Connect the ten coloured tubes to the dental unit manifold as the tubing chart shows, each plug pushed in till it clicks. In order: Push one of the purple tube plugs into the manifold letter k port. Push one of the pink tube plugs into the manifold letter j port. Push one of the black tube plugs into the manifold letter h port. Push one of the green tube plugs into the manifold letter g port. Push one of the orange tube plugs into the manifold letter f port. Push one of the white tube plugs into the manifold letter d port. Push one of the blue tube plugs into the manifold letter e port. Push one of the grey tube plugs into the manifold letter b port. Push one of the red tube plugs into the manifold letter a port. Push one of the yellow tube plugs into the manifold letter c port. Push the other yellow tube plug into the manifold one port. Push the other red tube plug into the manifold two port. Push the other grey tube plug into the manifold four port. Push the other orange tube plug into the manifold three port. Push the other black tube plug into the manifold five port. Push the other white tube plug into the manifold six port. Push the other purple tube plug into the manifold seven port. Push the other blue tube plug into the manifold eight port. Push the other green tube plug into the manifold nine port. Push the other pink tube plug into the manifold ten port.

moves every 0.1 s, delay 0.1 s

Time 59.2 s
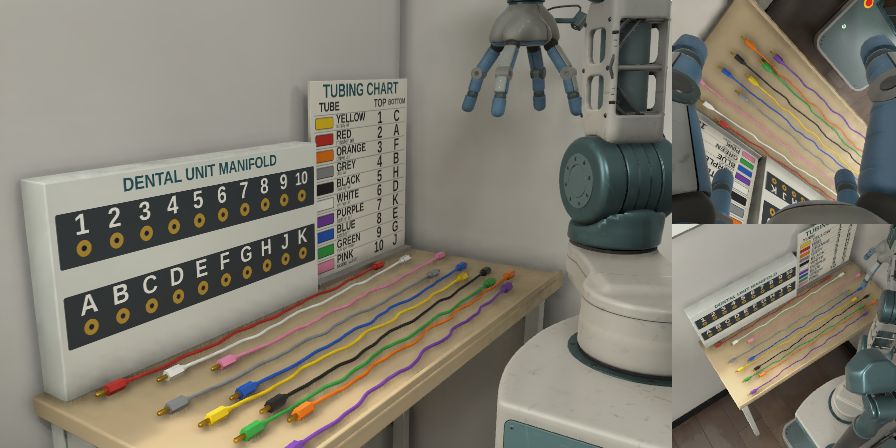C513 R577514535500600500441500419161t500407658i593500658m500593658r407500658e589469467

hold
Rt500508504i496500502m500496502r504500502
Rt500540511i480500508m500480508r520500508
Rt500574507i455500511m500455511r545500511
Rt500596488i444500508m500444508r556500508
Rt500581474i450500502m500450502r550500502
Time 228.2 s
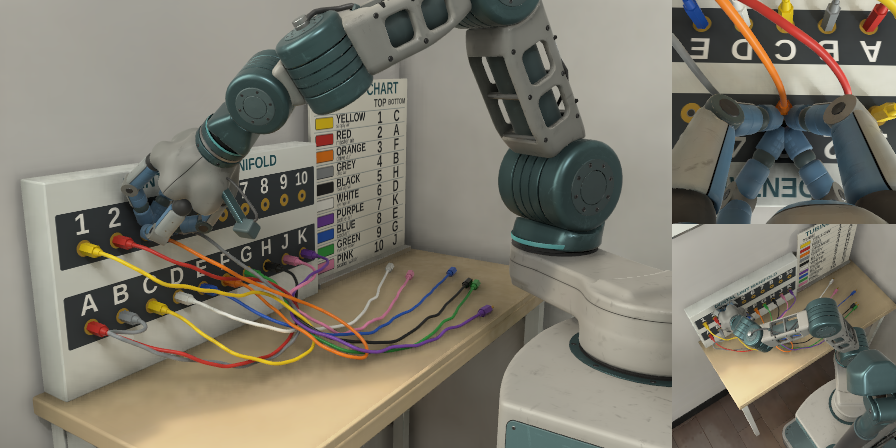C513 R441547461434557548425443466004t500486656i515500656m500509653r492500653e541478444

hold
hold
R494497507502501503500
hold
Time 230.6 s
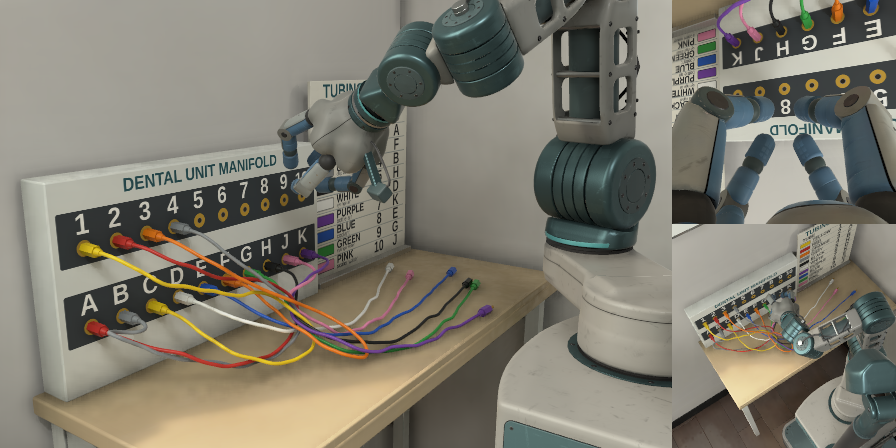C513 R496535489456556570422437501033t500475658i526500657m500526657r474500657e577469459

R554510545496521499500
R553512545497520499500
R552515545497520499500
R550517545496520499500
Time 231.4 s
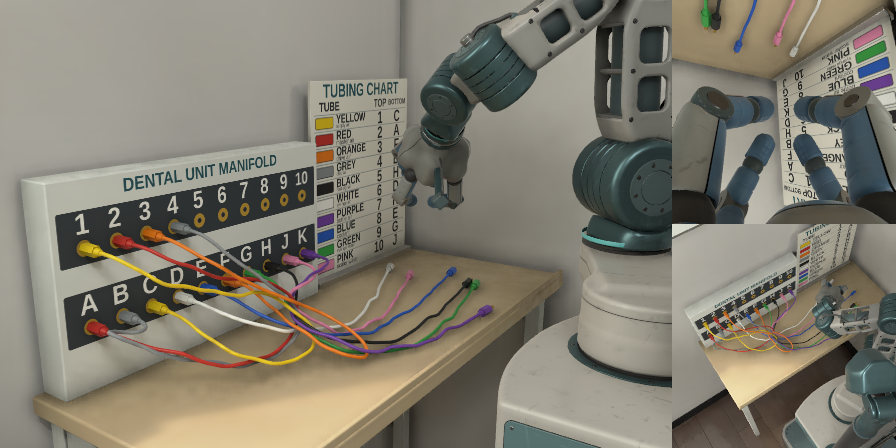C513 R542553528504565576437443553033t500475658i526500657m500526657r474500657e589469461

R540542537495519498500
R534548533496518499500
R524553526496517499500
R516552517496515498500
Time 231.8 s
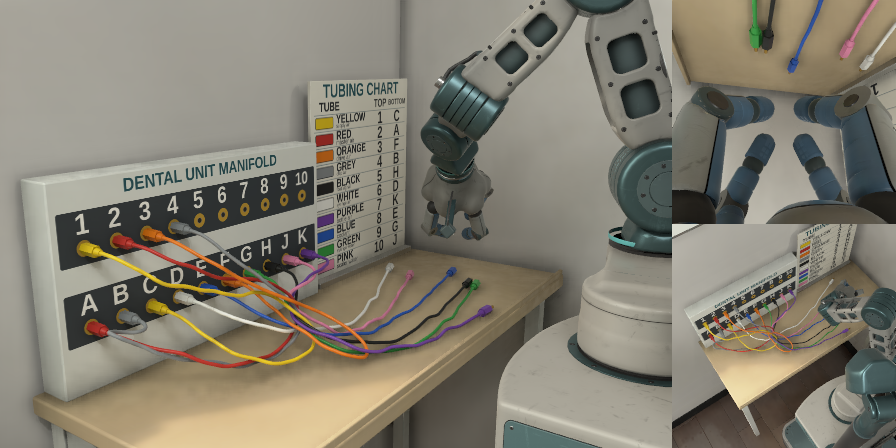C513 R555571540522569568451447569033t500475658i526500657m500526657r474500657e575475468

R507541509497511498500
R502527503499506499500
R500512500500503500500
hold
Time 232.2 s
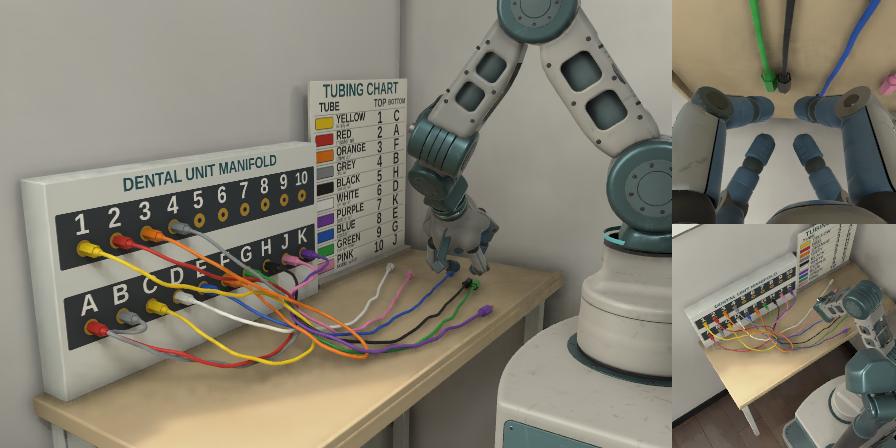C513 R558583542531570564458450576033t500475658i526500657m500526657r474500657e564481474

R500500500
R500500500
hold
R498503498t500513500i488500500m500488500r512500500
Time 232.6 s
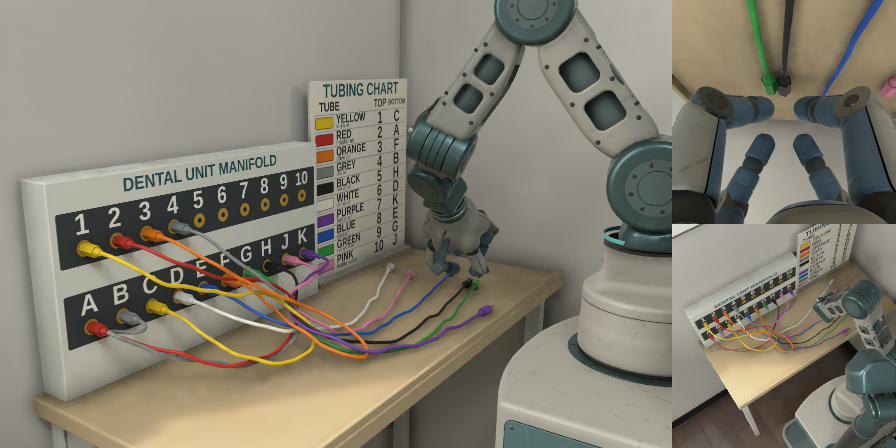C513 R557583542531571564459450576033t500475658i526500657m500526657r474500657e564481474

R496508493
R496512492499500500500t500506500i491500500m500491500r509500500
R498514495t500507496i489500495m500489495r511500495
R499514499t500502500i497500500m500497500r503500500
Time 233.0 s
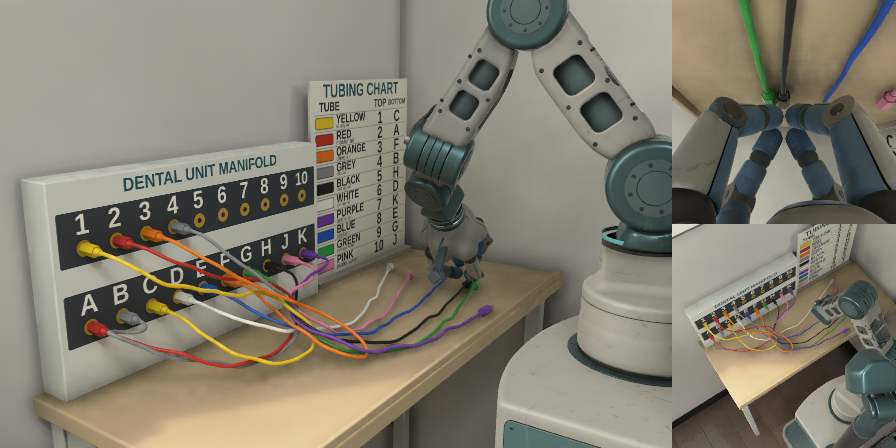C513 R556588539532571563459451576008t500486657i513500657m500514657r487500657e560483474

R499512500t500507497i491500496m500491496r508500496
R500508500t500504498i494500497m500495497r505500497
R500505500t500497499i502500499m500502499r498500499
R500503500t500488501i512500501m500511501r489500501
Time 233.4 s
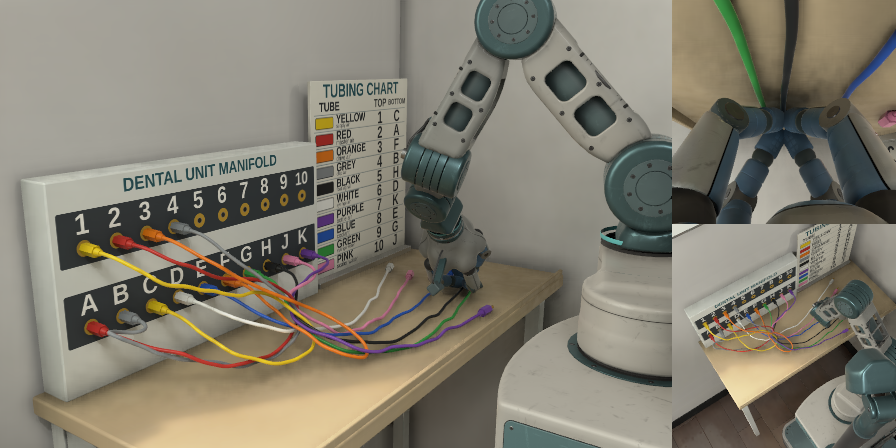C513 R556592539531571563459451576005t500488656i512500656m500512656r488500656e558486476

R500500499t500487502i514500502m500513502r486500502
R502499499t500487502
R502499499i507500501r494500501
R502499499t500493501i506500501
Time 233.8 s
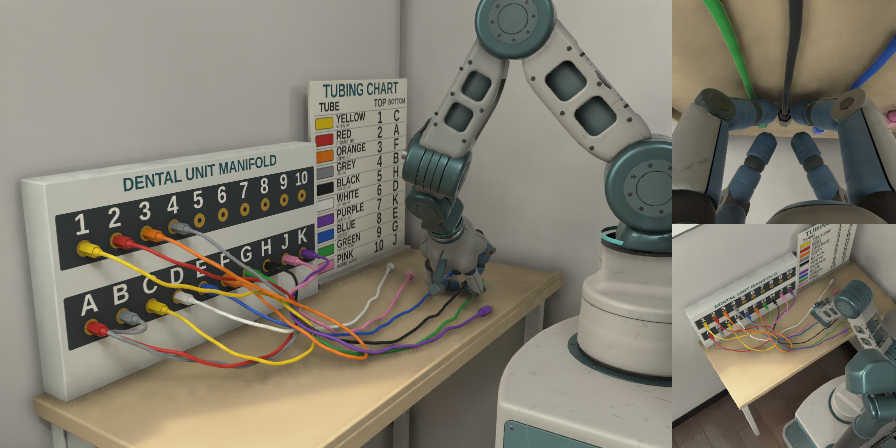C513 R557591539531571563459450576029t500477657i522500657m500524658r475500658e558485475

R502499499t500494501m500501500
R502499499i505500501
hold
Ri501500500m500498499r502500499
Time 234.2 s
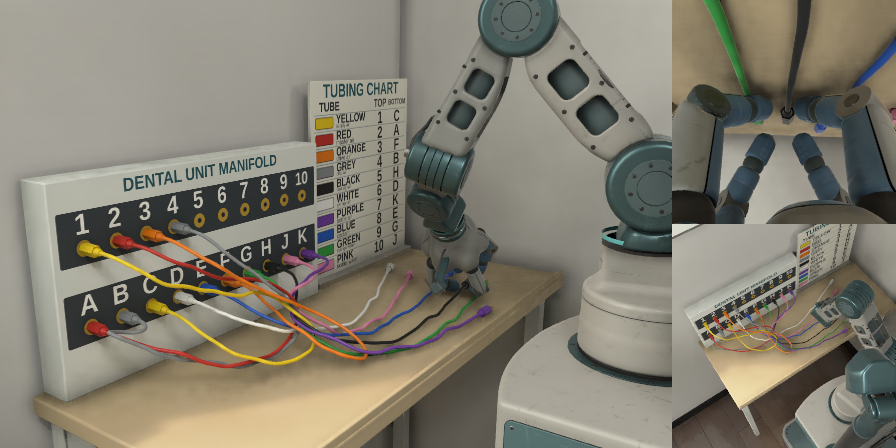C513 R557591539531571563459450576033t500473657i526500657m500525658r474500658e559485475

Rt500503499i493500498m500493497r507500497
Rt500507498i487500495m500487495r513500495
R500500501t500511495i482500492m500483492r516500492
R501497504t500499501i505500502m500507502r494500502
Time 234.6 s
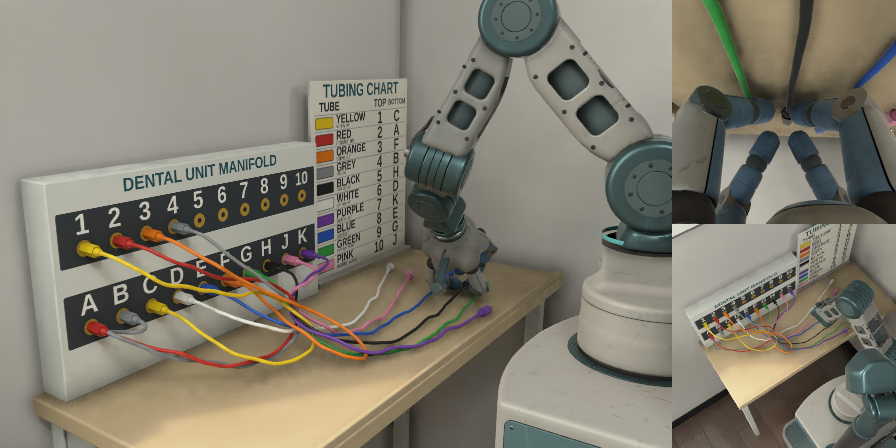C513 R557591539531571563459451576015t500480655i515500653m500514653r486500653e559485475

R501495507501500501500t500495503
R502496510r488500505e507501502
R502499508m500505502
hold
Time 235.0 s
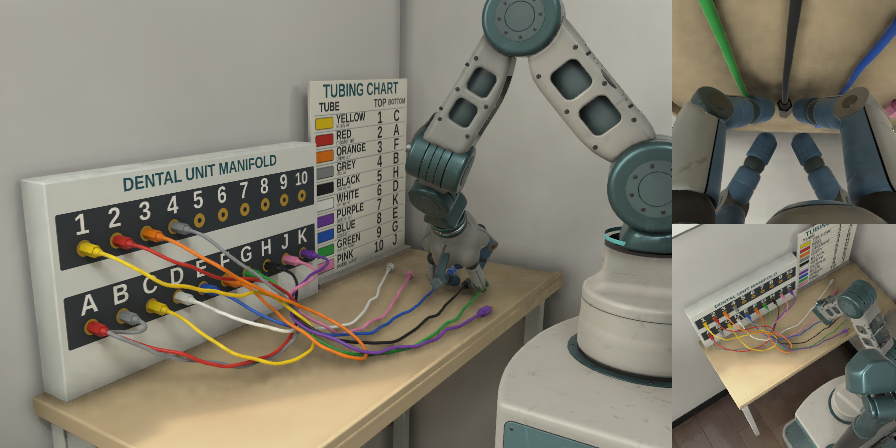C513 R558590542531571563459450576031t500475657i525500657m500525657r475500657e561485476

hold
hold
R501499502
R501499504
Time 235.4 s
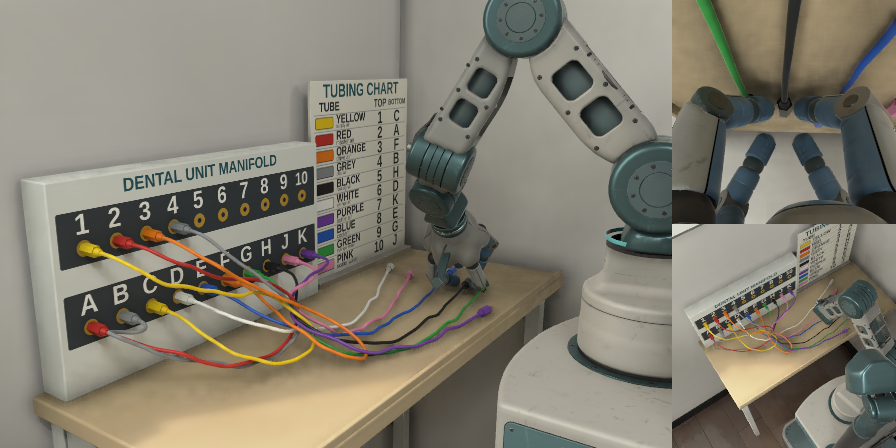C513 R558589543531571564459450576032t500475658i525500658m500525657r475500657e561485476

R501501504500500499500
R501504504t500505500i495500500m500495500r504500500
R501505503500500500500
R501505501t500505500i495500500m500495500r505500500
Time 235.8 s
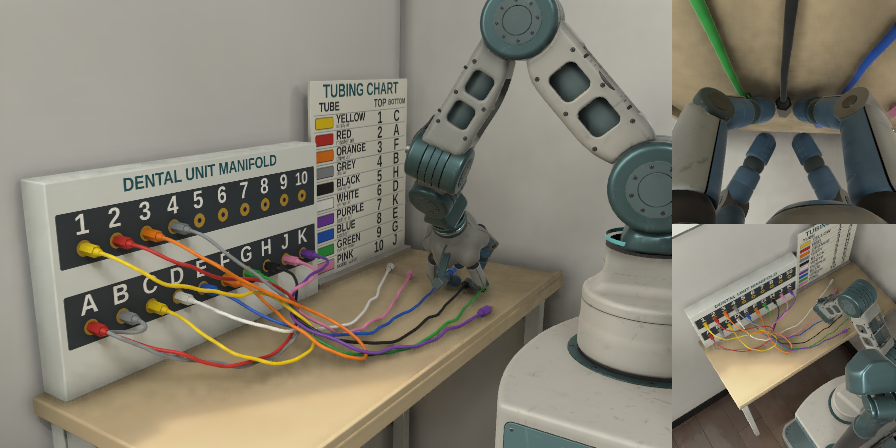C513 R558591544531571563459450576025t500478658i522500658m500522657r477500657e560486478

R501503500t500504500i495500500m500495500r505500500
R500503500t500504499i494500498m500494498r505500498
Rt500513493i480500489m500481490r519500490
Rt500520488i469500481m500472482r528500482
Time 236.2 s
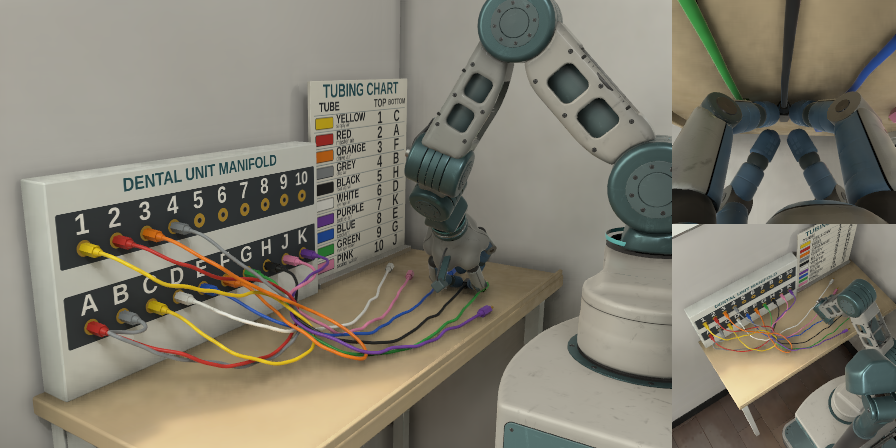C513 R558592544531571564459450576011t500483657i519500657m500513655r486500655e560486478

R501502501t500516491i474500485m500480488r520500488
R501500500t500512494i479500489m500489494r511500494
R500498500i480500489
R500495500t500511495i481500490m500490495r510500495
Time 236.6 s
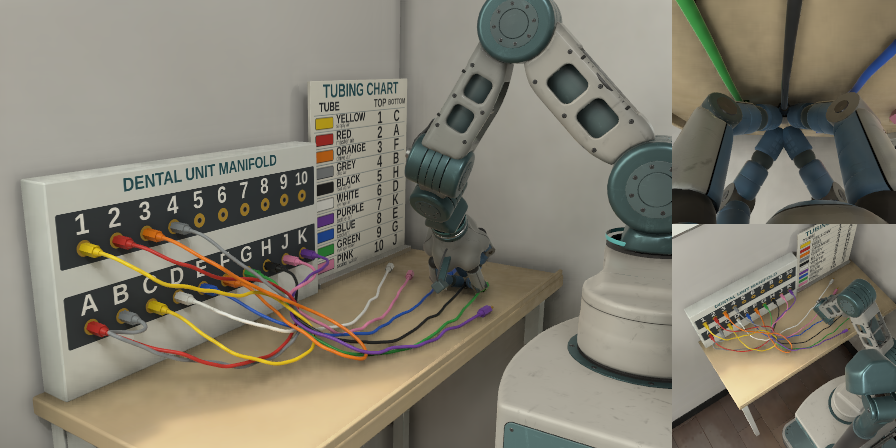C513 R559592544531571563459450576005t500485655i517500657m500509653r490500653e560486478

R499491499t500509496i484500491m500493496r507500496
R499488498i484500492
R496481495r507500496
R493472491500498500500
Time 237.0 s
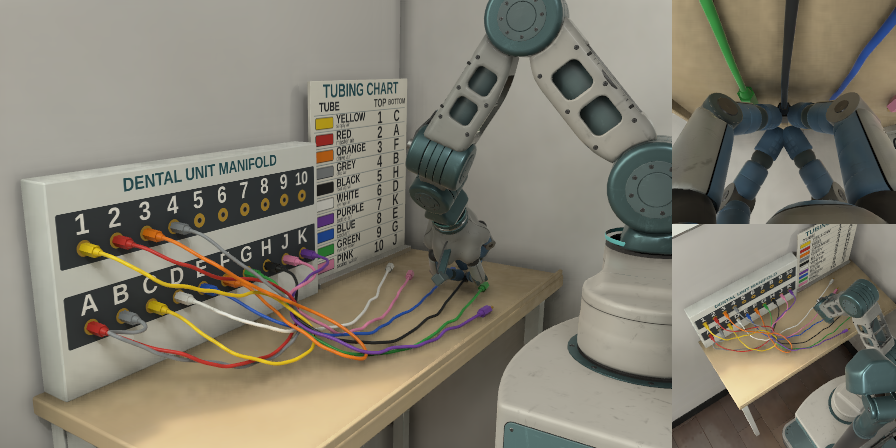C513 R558586543531571563459450576006t500484656i517500657m500509653r489500653e563483476

R487463486500495500500t500510495i482500490m500491495r509500495
R483457481500492500500t500512494i478500488m500488493r512500493
R478456475500488500500t500515492i475500485m500485490r516500490
R474457470500485499500t500517490i472500482m500482487r519500487
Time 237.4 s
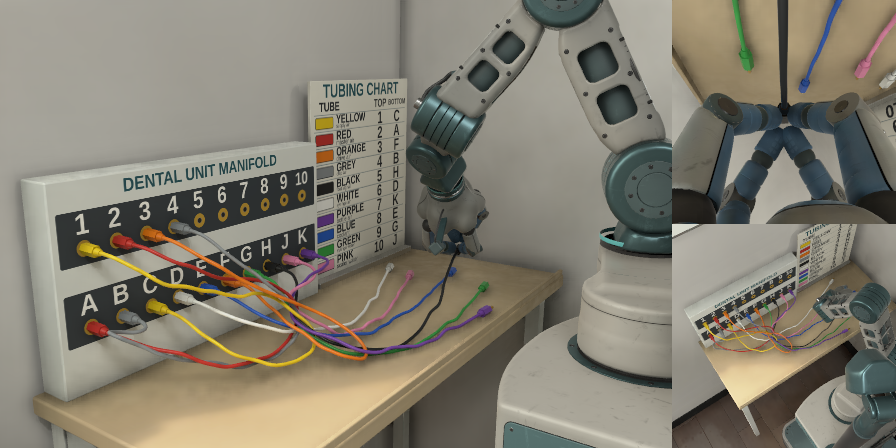C513 R551569536523571567450450571005t500485656i517500657m500509653r490500653e574474467

R470461466500482499500t500519489i469500479m500479485r522500485
R466465464500479499500t500520487i466500476m500476482r524500482
R464470463500478500500t500520488r524500483
R462474462500478500500m500477483
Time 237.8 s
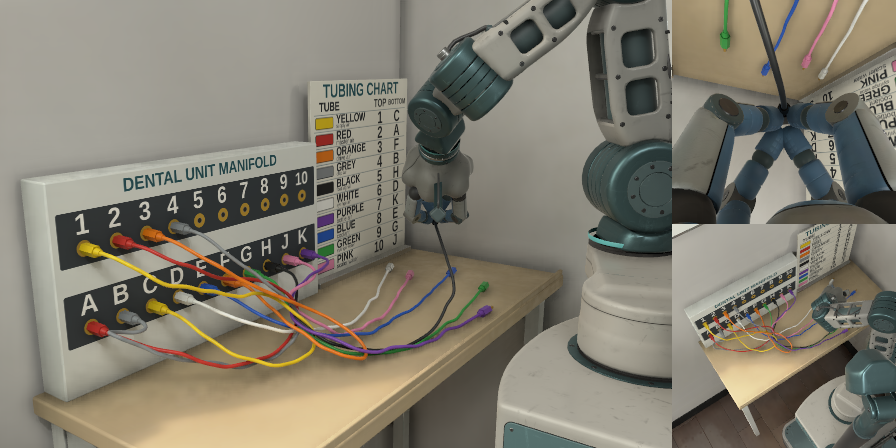C513 R537554521503571571432450553003t500486655i516500657m500508652r491500653e586470461

R460477462500477500500e512499498
R458480462500477499500
R457483461500477500500
R454486461500477500500
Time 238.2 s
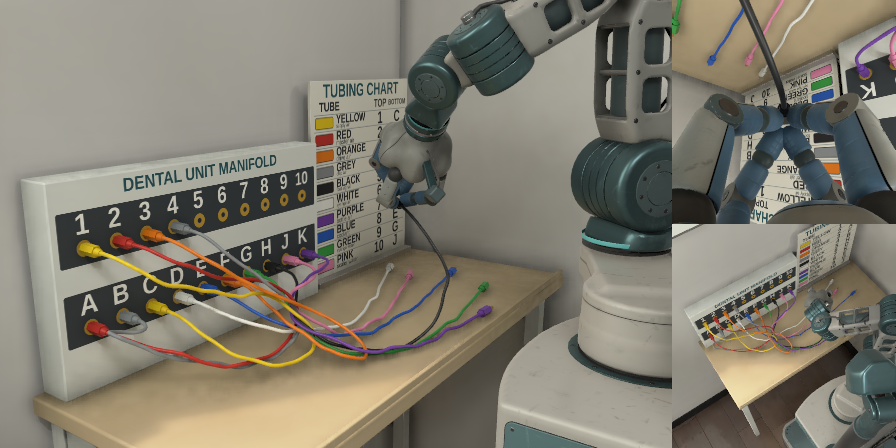C513 R519545505480571568418450528003t500486655i516500657m500508652r491500653e590469461

R454489462500477500500
R454491463500478500500
R453494465500478500500
R452497466500478500500
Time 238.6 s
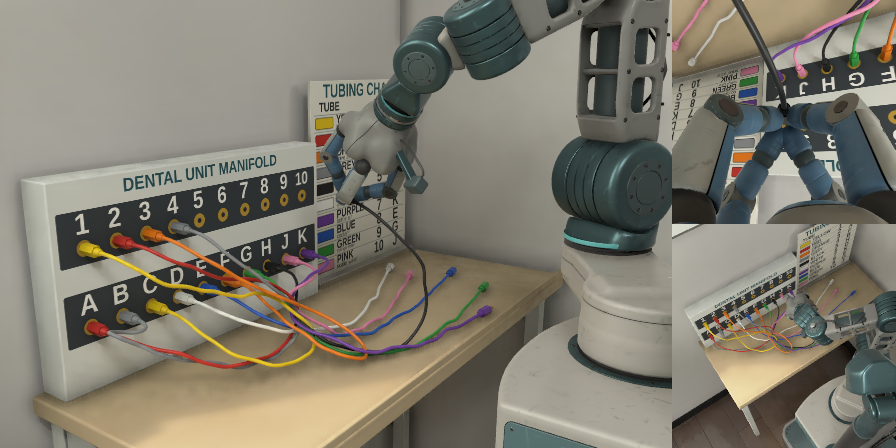C513 R499542489460571558413451500003t500486655i516500657m500508652r491500653e584469462

R450500468500479501500
R448502471499481501500
R448506476499485500500
R451508482500489500500
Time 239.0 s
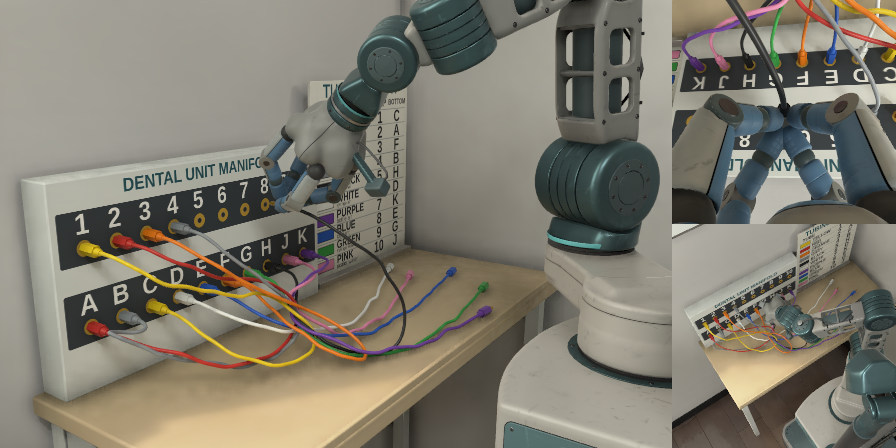C513 R477542477446571545416451478003t500486655i516500657m500508652r491500653e573470460

R458510490500494501500
R466510497500497501500
R477508502
R486506503
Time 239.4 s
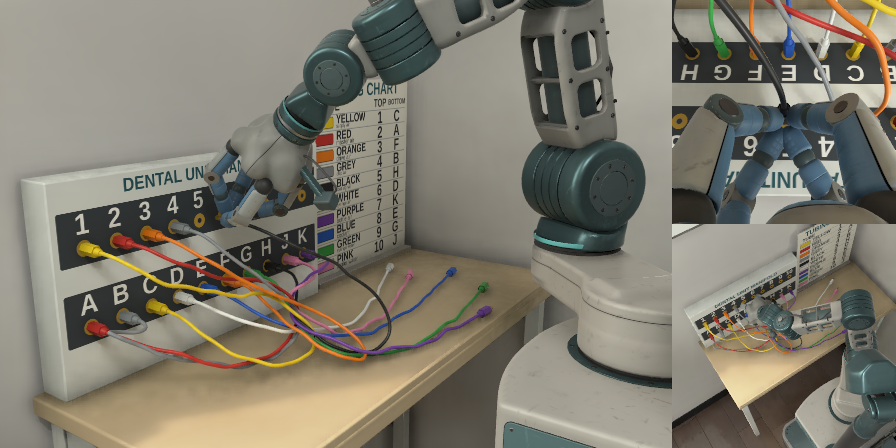C513 R462546474443571542418451472003t500486655i516500657m500508652r491500653e561471457

R495503503
hold
hold
hold
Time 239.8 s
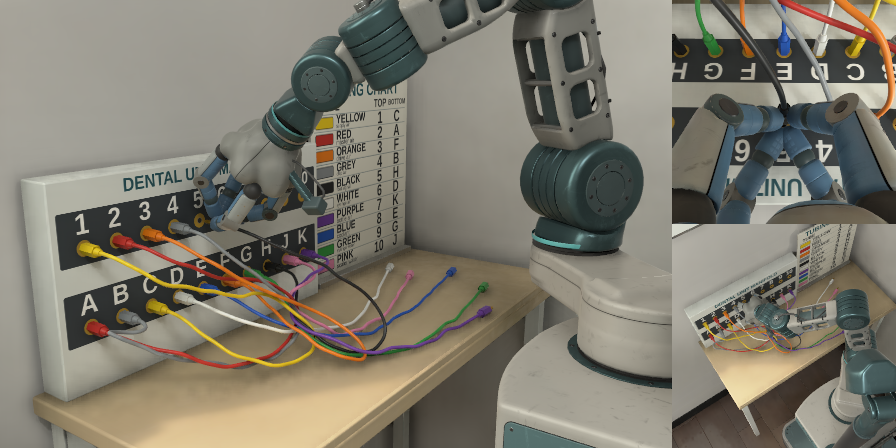C513 R460547475443571542418450472003t500486655i516500657m500508652r491500653e559472456

R497501503
R494501506
R493501506
R495501505
R496500503
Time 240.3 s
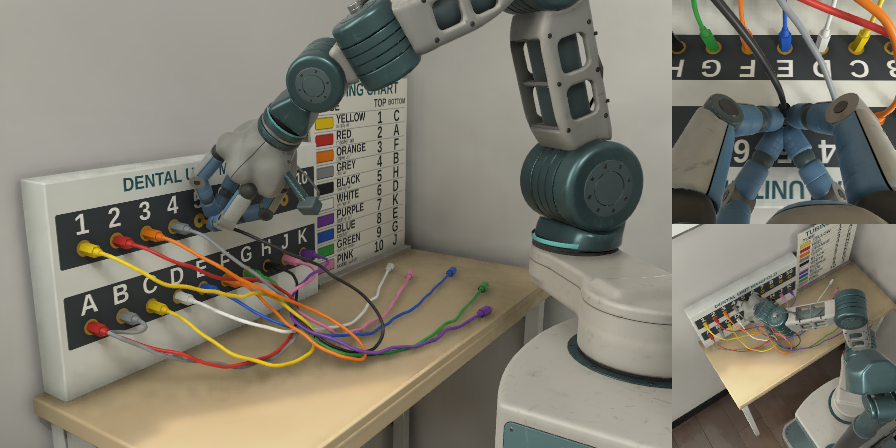C513 R458548477443571542418450472003t500486655i516500657m500508652r491500653e558472457

R496499503
R496499503
R495499504
R494498505
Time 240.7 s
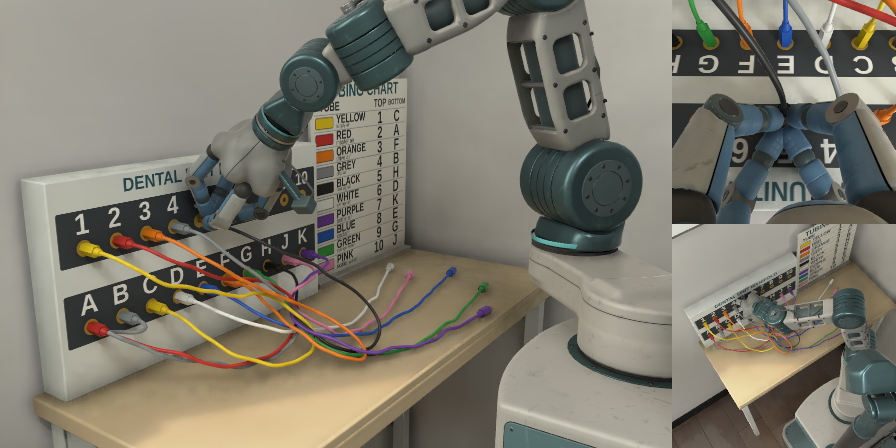C513 R457547478443571542418450472003t500486655i516500657m500508652r491500653e556473457

R492498507500500501500
R491498507
R491499508501500503500
R492501508507500510500
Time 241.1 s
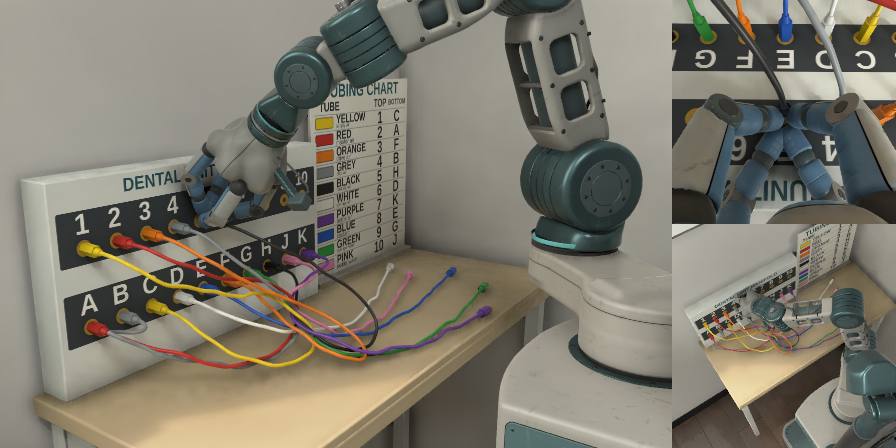C513 R455547479443571541418451472003t500486655i516500656m500508652r491500653e555473457

R496501505512500517500e501506491
R497500504510500514500
hold
R495499505
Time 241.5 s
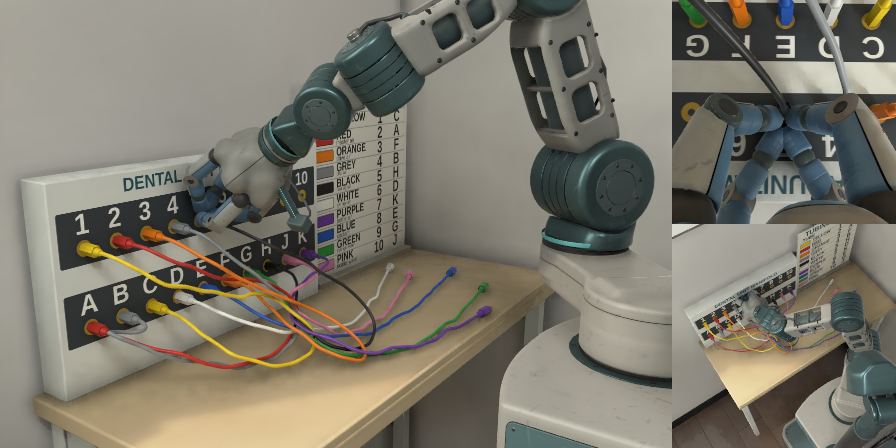C513 R455547479433556548426442466003t500486655i515500656m500508652r491500653e556474454

hold
hold
R497499503t500518489i471500481m500480485r520500485
R498500501t500507495i486500491m500494495r507500495
R500500500t500494501i503500500m500511503r490500503
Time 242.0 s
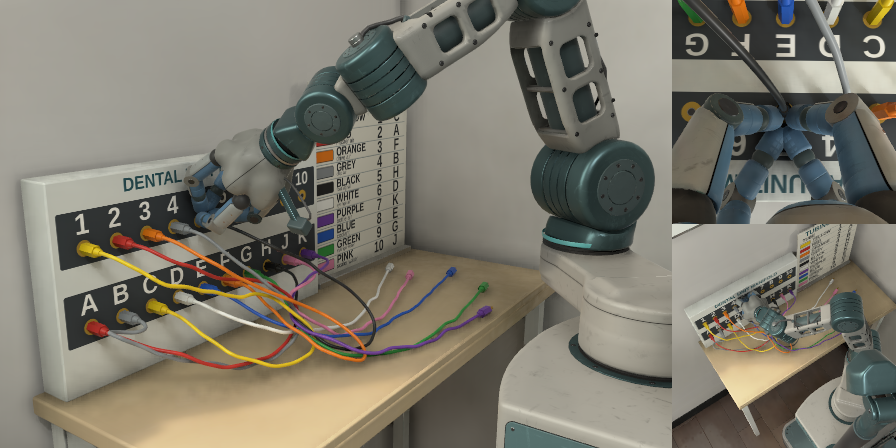C513 R455547479433556548426442466004t500485655i515500656m500508652r491500653e556474454

R501500500t500489502i510500502m500517505r484500505
R503500499t500489503i511500503
R505499498t500491502i511500502m500514505r486500505
R508496498t500497501i505500501m500512504r488500504
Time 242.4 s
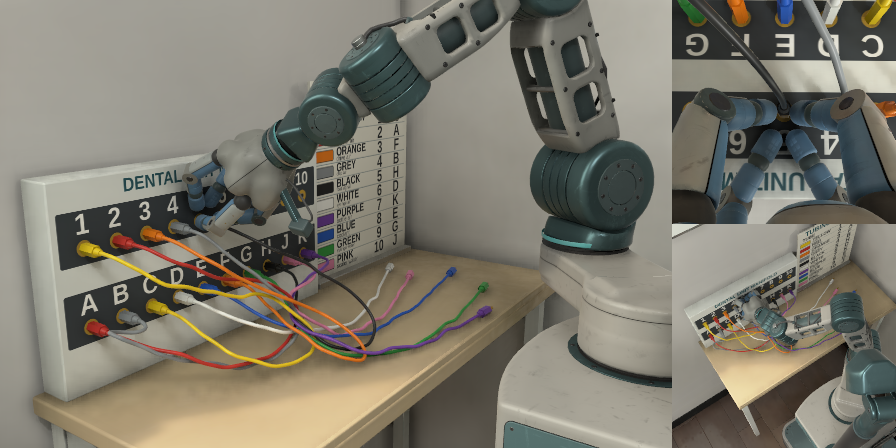C513 R456546479433555549427441465028t500474658i526500658m500521656r479500656e557474454

R514492499t500505500i495500500m500501503r499500503
R528488509i494500499m500496500r504500500
R540487521499500499500t500506499i494500499m500493499r507500499
R545490537t500506500i494500500m500493499r507500499
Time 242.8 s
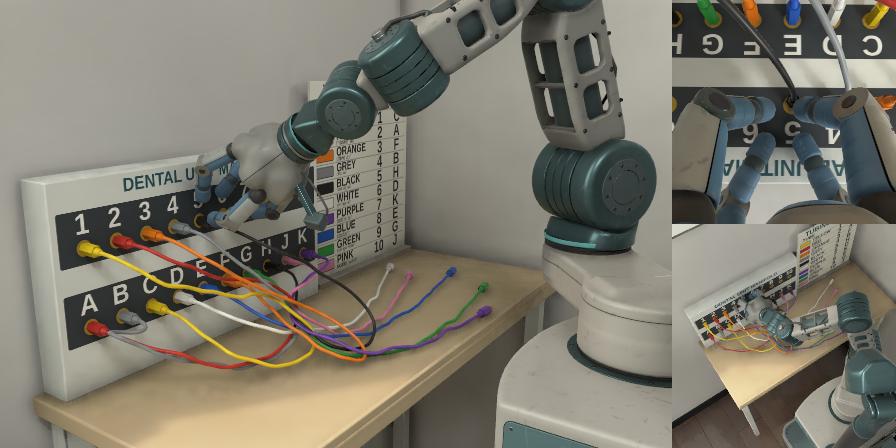C513 R467542482433556549427441466025t500478658i522500657m500522658r478500658e569471457

R544495547498500498500t500505500i495500500m500494500r506500500
R542500552497500496500t500505500i495500500m500495500r505500500
R540502554497500496500t500506500i495500500m500495500r505500500
R538506555497500496500t500505500i495500500m500494500r506500500
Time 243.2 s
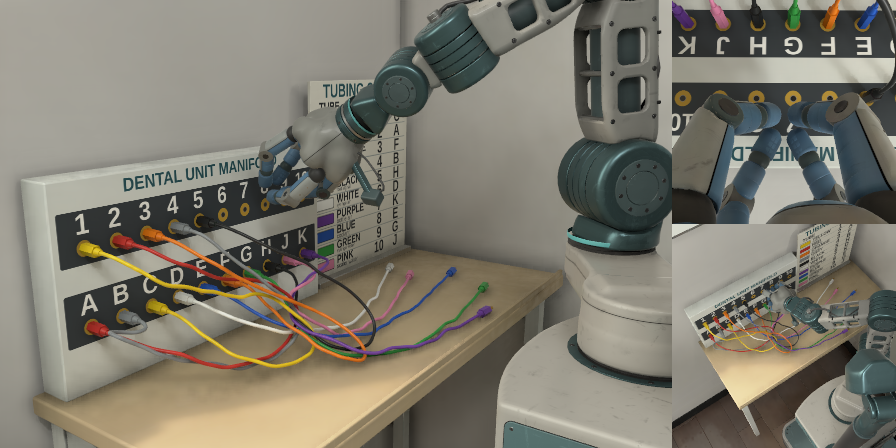C513 R482541500434559547425443467013t500484658i517500657m500516658r484500658e588469462

R536509556497500496500t500505500i495500500m500494500r505500500
R534512557497500497500t500506500i495500500m500494500r506500500
R533514557497500497500t500506500i494500500m500494500r506500500
R532518556498500497500i494500499m500494499r507500499
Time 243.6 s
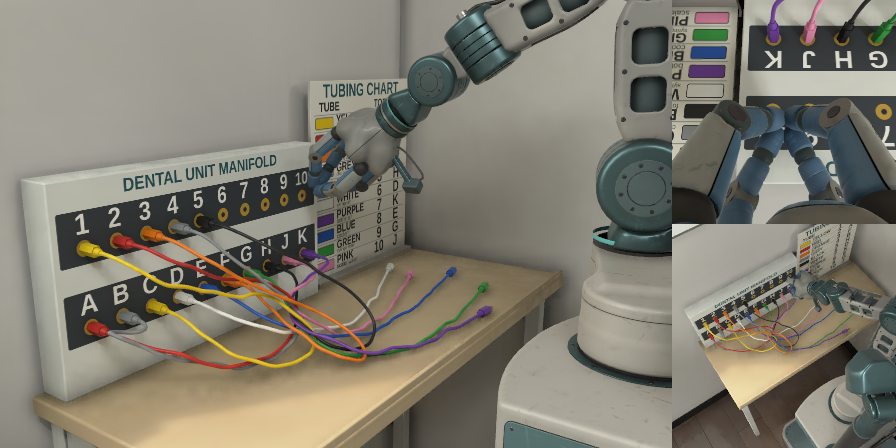C513 R498546523438564545422445469003t500489659i513500658m500511659r488500659e593469464

R531522555498500497500t500505498i495500498m500494497r506500497
R529527554497500497500t500508496i492500496m500491495r510500495e494511531
R528531552497500496500
R526538548498500496500i491500496m500490496
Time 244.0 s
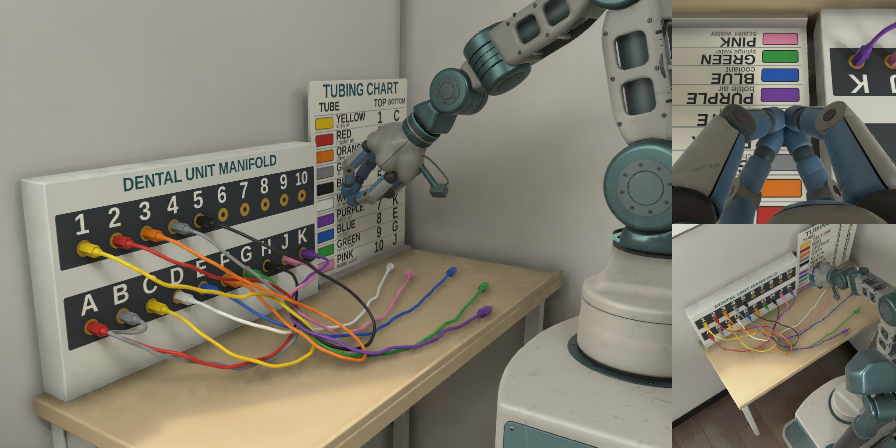C513 R511556546441569542419448471001t500490659i512500659m500510659r489500660e590474476

R521544542498500497500i492500496m500491496
R516549532498500497500
R511549522498501498500t500506496r509500495
R505538511499501498500
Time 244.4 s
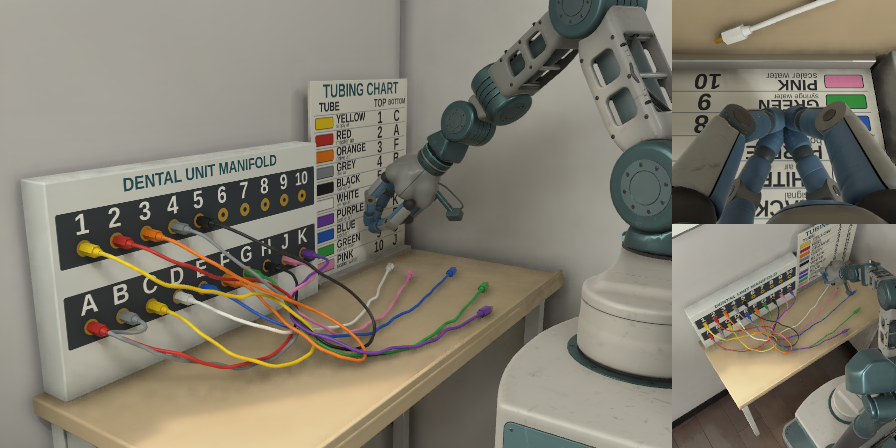C513 R520575563444573540417451473001t500490659i512500659m500510659r489500660e586483493

R501525504
R500512500500500499500t500506497i493500496
Rr508500496
Rm500492495
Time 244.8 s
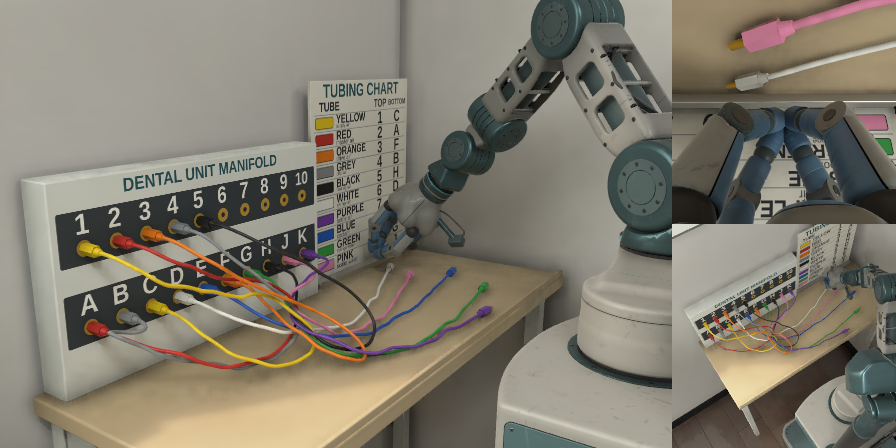C513 R521584565445574539416452474001t500490659i512500659m500510659r489500659e584486496

hold
R499500499
Rt500505497m500492496
hold
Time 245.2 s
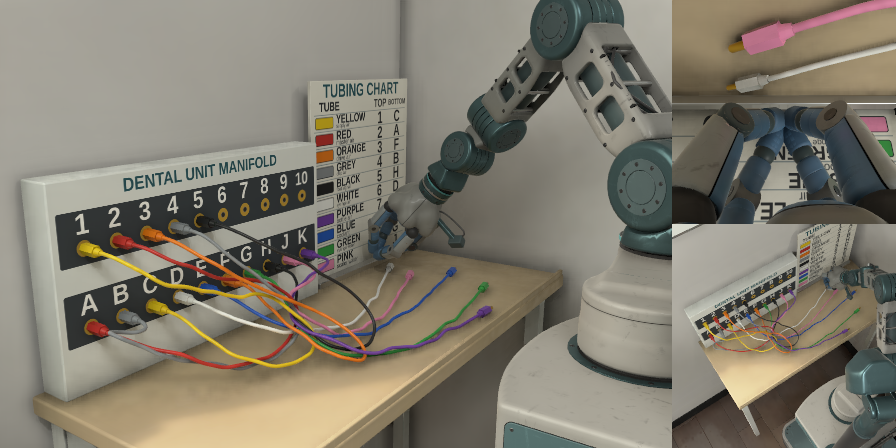C513 R520584564446574539416452474001t500490659i512500658m500510659r489500659e584486496

Rr507500496
R499500500i494500496
Rm500493496
hold
Ri494500497
hold
R501500499500502500500t500504497
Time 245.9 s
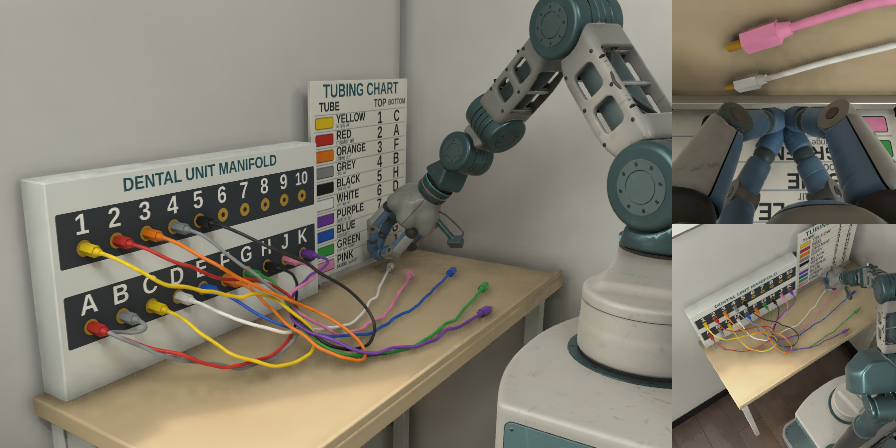C513 R520584564446574539416452474001t500490658i512500658m500510658r489500659e584486496

R501499498500506500500r506500496
R501499497500513500500t500502498i496500498m500495497r504500497
R503499496501521500500t500494500i504500499m500505499r495500499
R504498497502528500500t500485500i513500499m500514499r486500499e477491480
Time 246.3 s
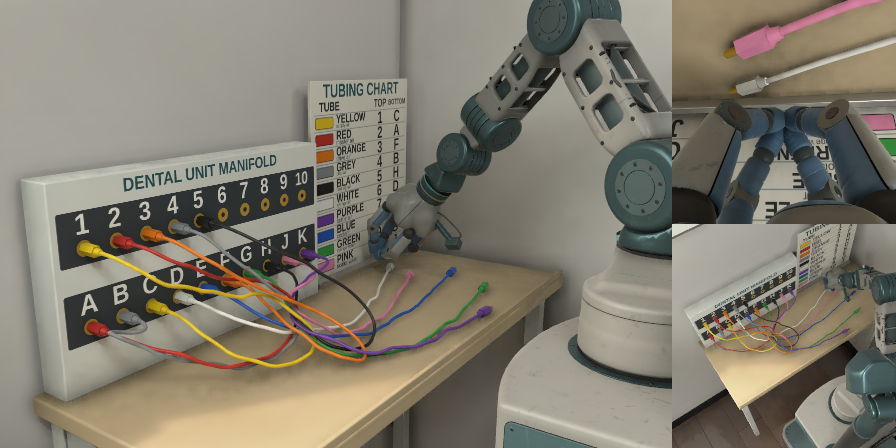C513 R521584564453574548413452489004t500488657i513500658m500511658r487500658e580483492

R505497498502532499500t500483500i515500500m500517500r483500500e471494480
R505497501502534500500m500512500r488500500
R503497504503535500500t500496500i505500500
R502498505502534500500r499500500
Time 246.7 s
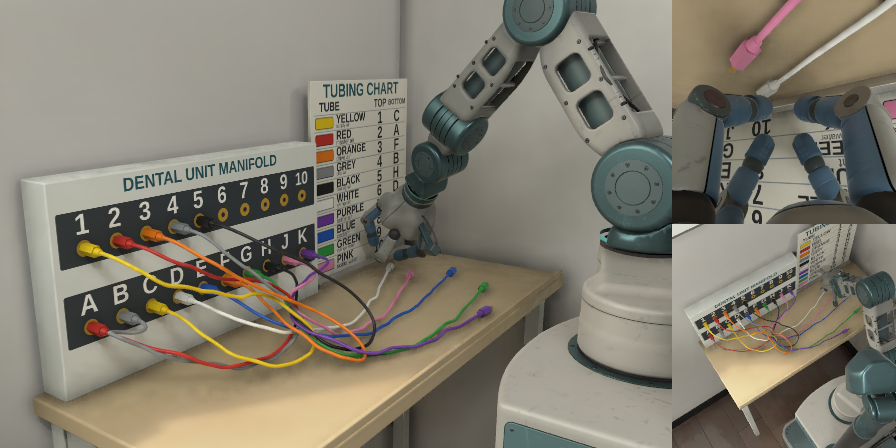C513 R524583564480573566417451528035t500472657i527500657m500526658r472500658e567481486

R500498506502532500500t500501500r501500500
R500500505502526500500t500501500
R499502503502518500500m500499500
R500502501502511500500t500501500i499500500r501500500
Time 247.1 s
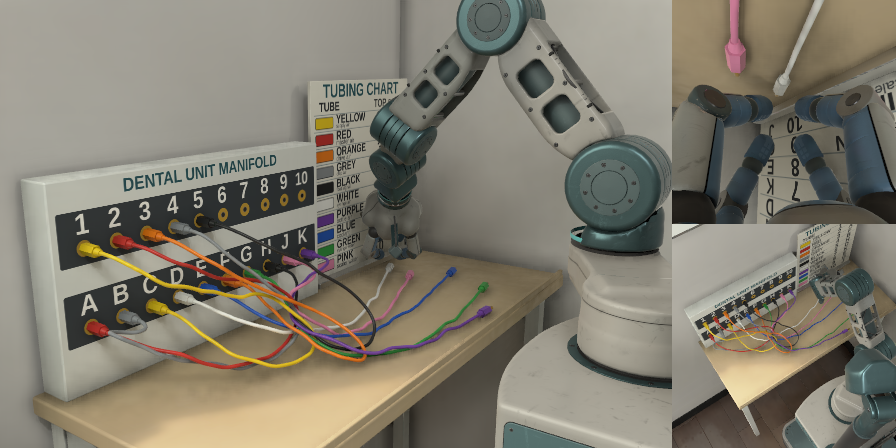C513 R525583566506571570434450556034t500473657i527500657m500527658r473500658e553485486

hold
hold
Rt500501500r501500500
hold
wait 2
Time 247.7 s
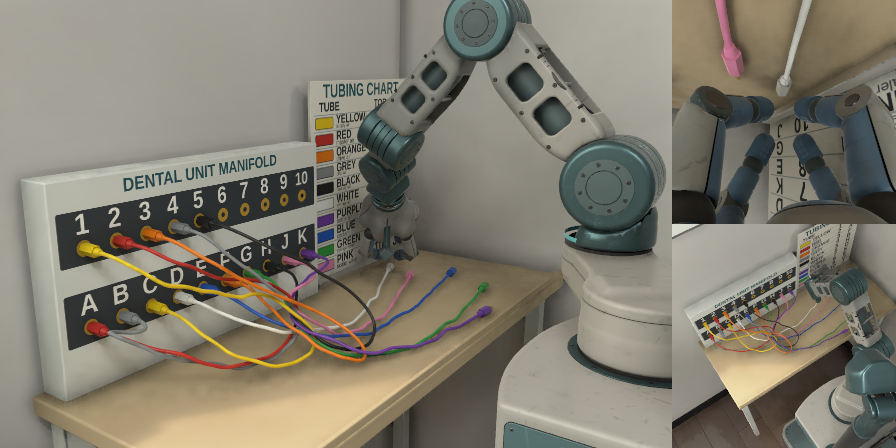C513 R525583566507570571435449557032t500475657i526500657m500526658r474500658e551486486

hold
R501499501
hold
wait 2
R499502500499504499500
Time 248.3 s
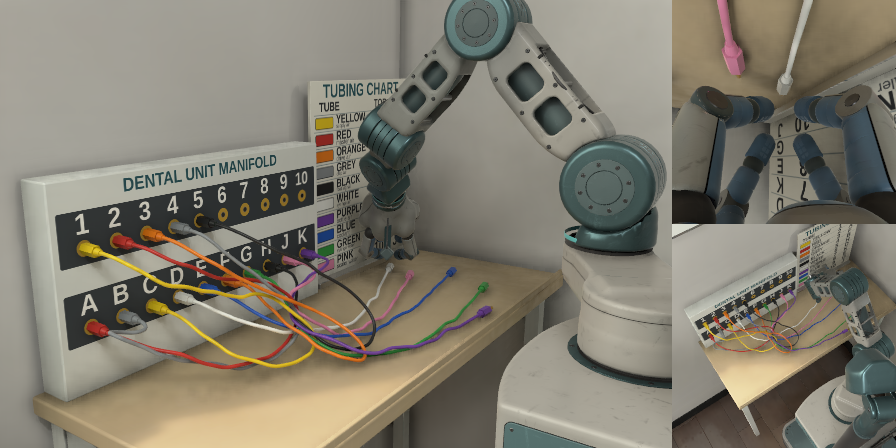C513 R525583567507570571436449557032t500475657i526500657m500526658r474500658e551486486

R498504500499507499500
R496505500500508500500
R498505500500508500500
R500507503
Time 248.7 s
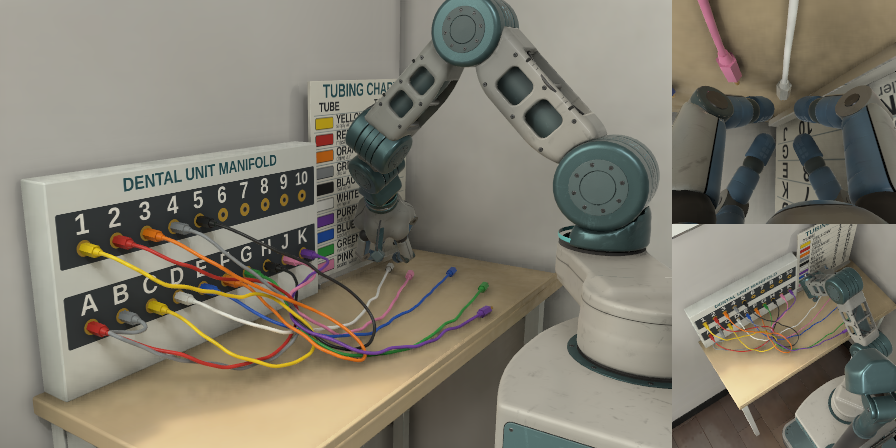C513 R525585567515571569442450564032t500475657i526500657m500526658r474500658e546488487

R501511506
R502513507
R502513506t500505500i496500500m500495500r505500500
R500510503500500500500
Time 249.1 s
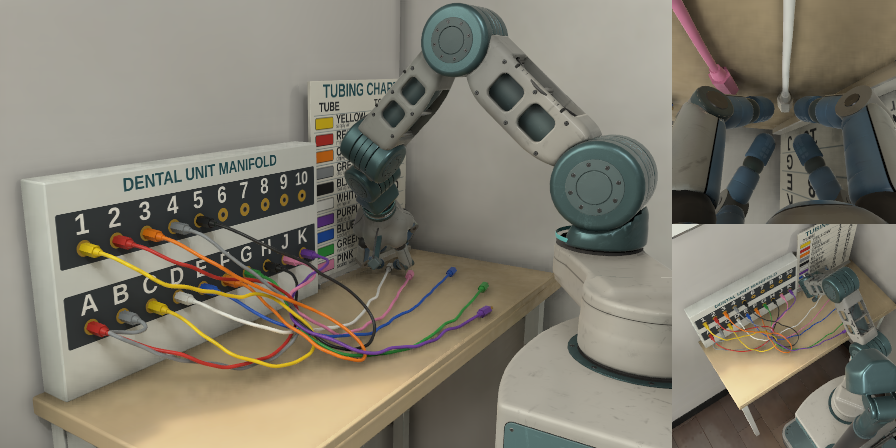C513 R525590569516571568443451565030t500476657i525500657m500525658r475500658e544492490

R500506501t500505500i496500500m500495500r505500500
R500503500t500504500i496500500m500495500r505500500
R500503500i496500500
Rt500504498i495500498m500493497r507500497
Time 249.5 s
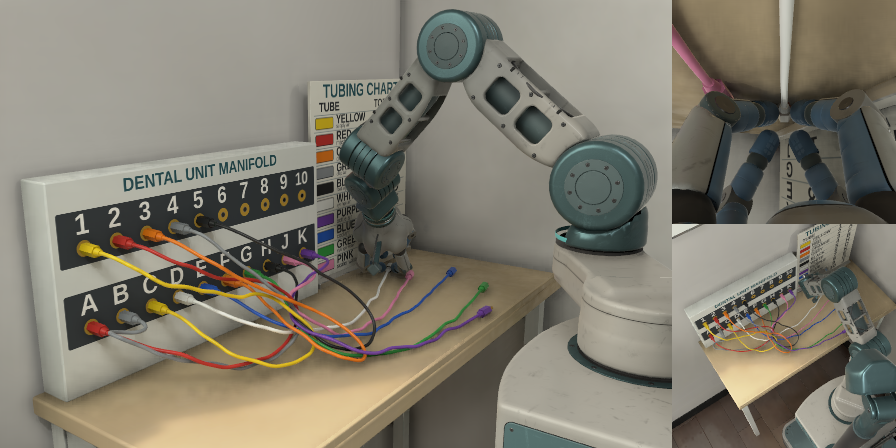C513 R525591569516571568443450565019t500481658i520500657m500519658r482500658e543493491

Rt500513493i482500491m500481490r519500490
Rt500519490i474500485m500474484r526500484
Rt500519489i472500483m500478485r522500485
R500498500m500480486r520500486
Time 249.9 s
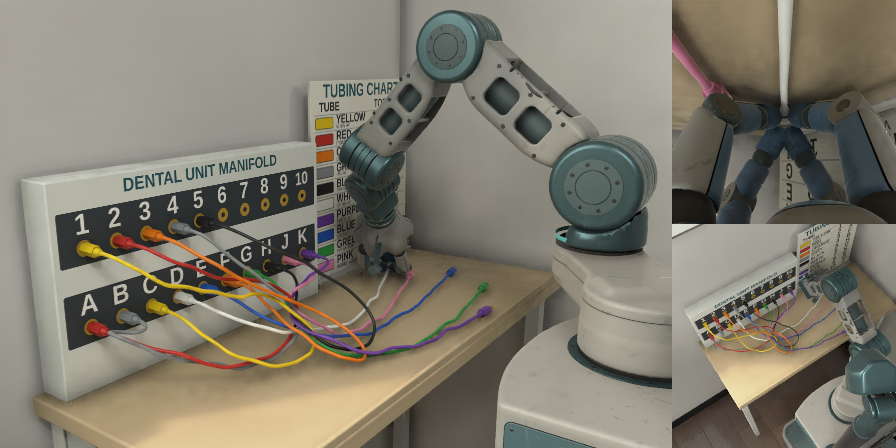C513 R525592569516571568443451565006t500485656i517500656m500509653r491500653e543493491

R500495500t500512494i480500489m500488493r512500493
R501493498t500508496i487500493m500491495r509500495
R503490495t500507497i488500494m500493496r507500496
R505482490
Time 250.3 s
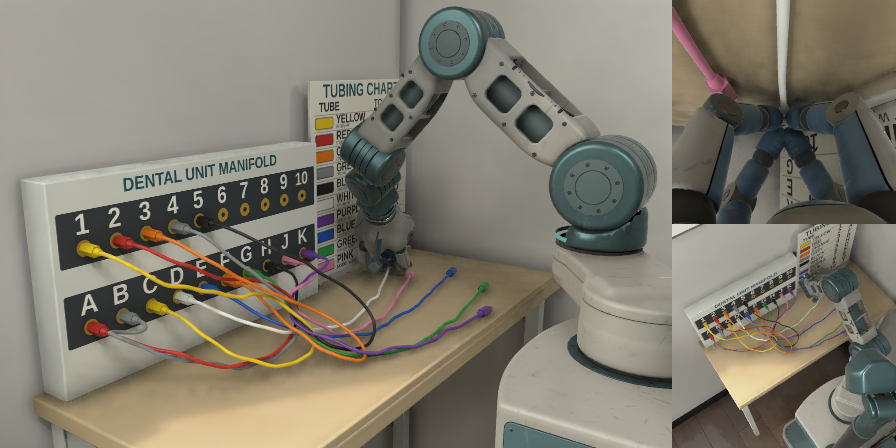C513 R526588568516571568443451565006t500485655i515500655m500510654r491500654e544491490

R506474484500498500500
R507464476500495500500
R506458470500492500500t500510495i484500491m500488493r512500493
R503456463500489500500t500513494i481500489m500485491r515500491
